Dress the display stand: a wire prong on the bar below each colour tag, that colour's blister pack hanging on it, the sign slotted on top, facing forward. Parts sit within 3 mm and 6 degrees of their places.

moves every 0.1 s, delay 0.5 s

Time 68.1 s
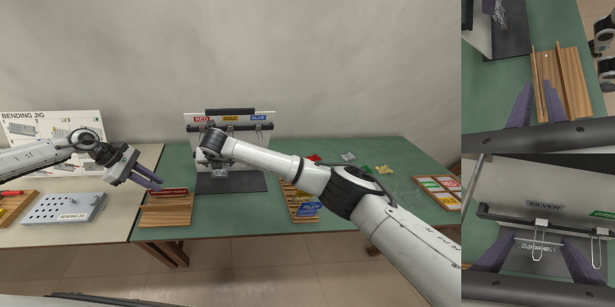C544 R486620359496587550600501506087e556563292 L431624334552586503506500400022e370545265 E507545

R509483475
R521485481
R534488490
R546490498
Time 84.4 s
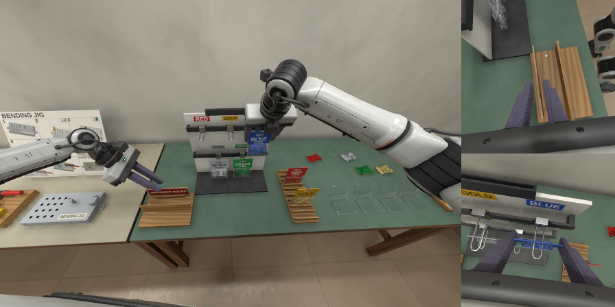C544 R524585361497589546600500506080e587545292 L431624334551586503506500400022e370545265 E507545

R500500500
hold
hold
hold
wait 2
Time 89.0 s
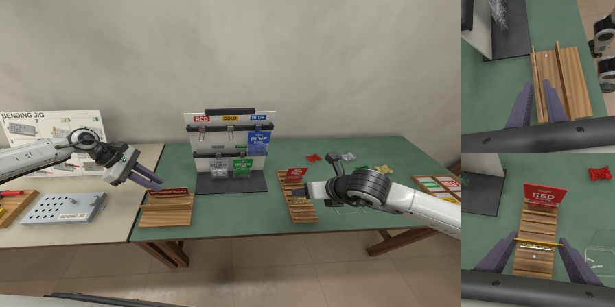C544 R569626330497588548600500505080e627558249 L431624334552586503506500400022e370545265 E507545

R493473502
R485471502
R472473505
R460477507
R454479508
R453478508e470501541
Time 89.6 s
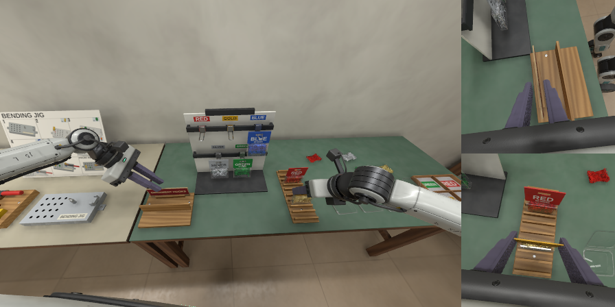C544 R569622330497588548600500505080e628557249 L431624334551586503506500400022e369545265 E507545

R452478507e466497541
R452478507
R452479507
R452478508
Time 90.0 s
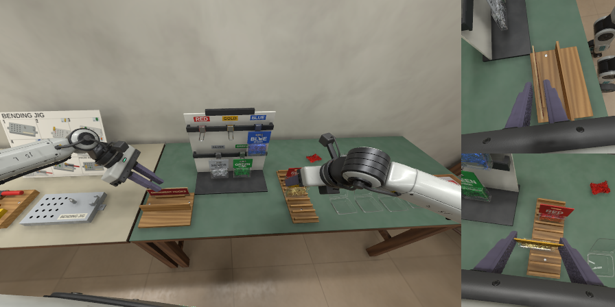C544 R558611332497588548600500505080e622557259 L431624334551586503506500400022e369545265 E507545

R453478508
R453478508
R453479508501499500500
R456480508
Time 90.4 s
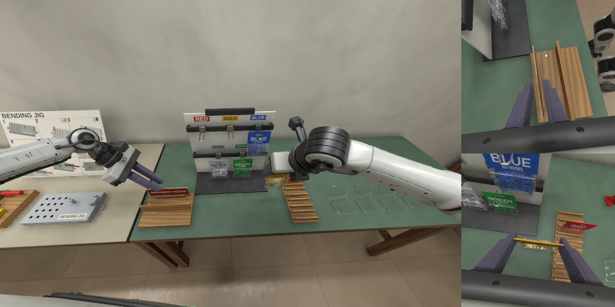C544 R537601335498588548600500505080e607557277 L431624334551586503506500400022e369545265 E507545

R465484514
R476489520
R488495521
R496498517
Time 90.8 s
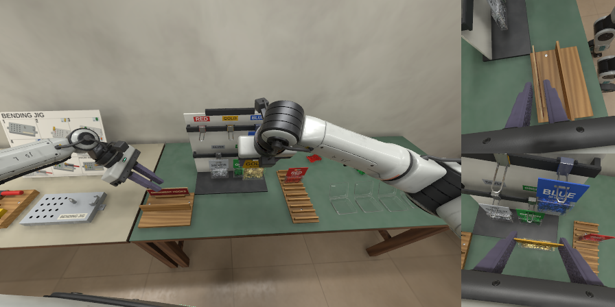C544 R519593338498588548600500505080e588553290 L431624334551586503506500400022e370545265 E507545

R499499510
hold
hold
hold
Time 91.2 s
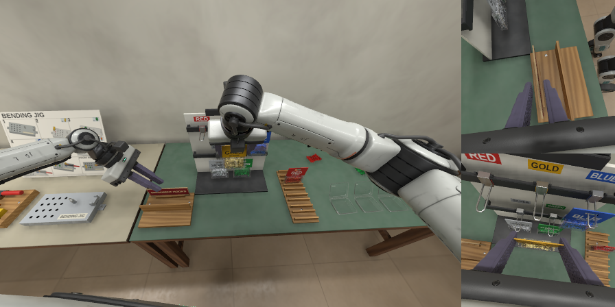C544 R501585344498588548600499506080e572548296 L431624334551586503506500400022e370545265 E507545

R500500505500501500500
R500501510
R499501513
R499500514
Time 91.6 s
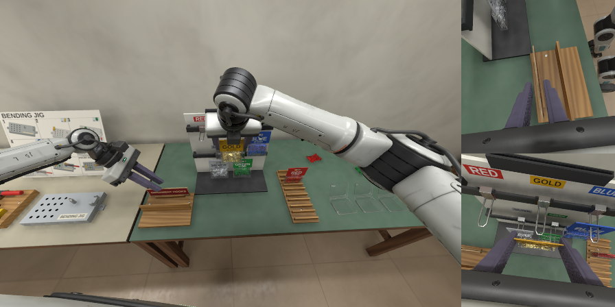C544 R499585349498588548600500506080e570547296 L431624334551586503506500400022e369545265 E507545

R500500515
R500501514
R499502511
R499502509
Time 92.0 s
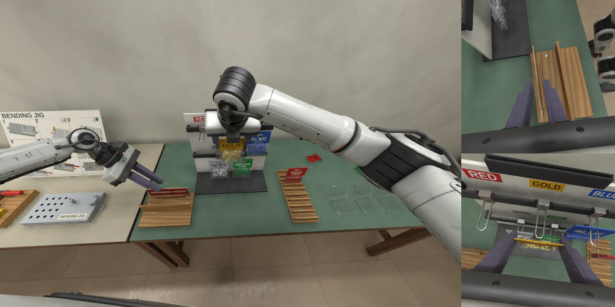C544 R499585351498588548600500505080e569546296 L431624334552586503506500400022e370545265 E507545

R500502505
hold
hold
R500500500500500500507
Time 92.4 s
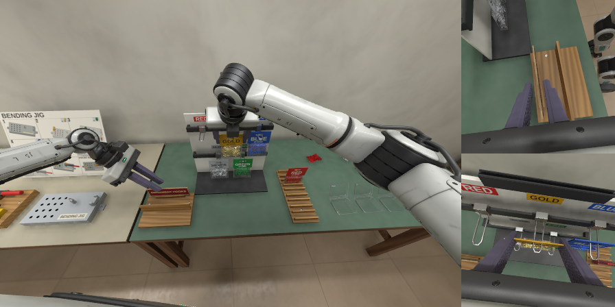C544 R499585357498588548600500505080e567545297 L431624334551586503506500400022e370545265 E507545

hold
hold
hold
hold
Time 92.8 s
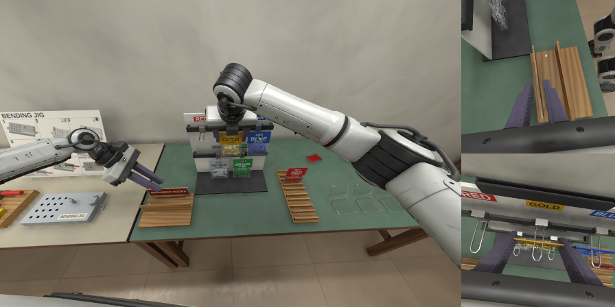C544 R499586360498588548600500505080e566545297 L431624334551586503506500400022e369545265 E507545

hold
hold
R500496492500500500506
R501491484
R504487477
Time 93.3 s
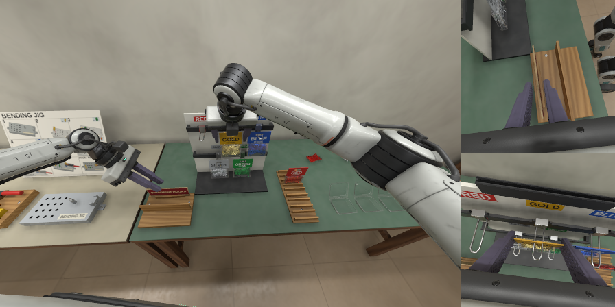C544 R499586360498588548600500505087e566545297 L431624334552586503506500400022e370545265 E507545

R507487473
R515495475
R525505479
R536515484
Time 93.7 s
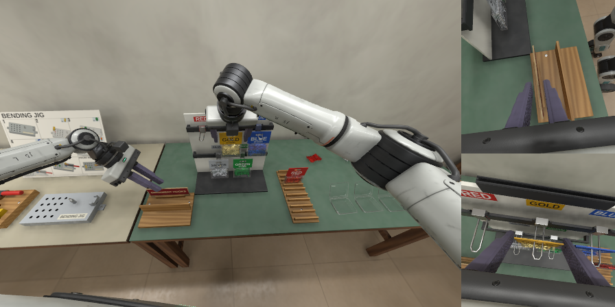C544 R499585358498588548600500505093e567545297 L431624334552586503506500400022e370545265 E507545

R543521490500500500500
R546524497
R546524503500500500500
R545524508
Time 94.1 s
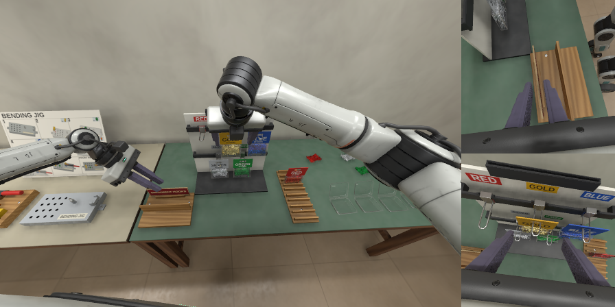C544 R502581348498587549600500505093e573545296 L431624334552586503506500400022e370545265 E507545

R545524511501500500500
R545524512
R545523511
R545523512
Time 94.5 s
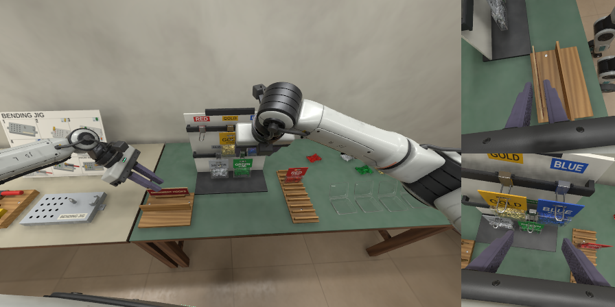C544 R520589343497587549600500505093e590551289 L431624334552586503506500400022e369545265 E507545

R545523512501500500500
R543522511
R539520509
R528515507501500500500
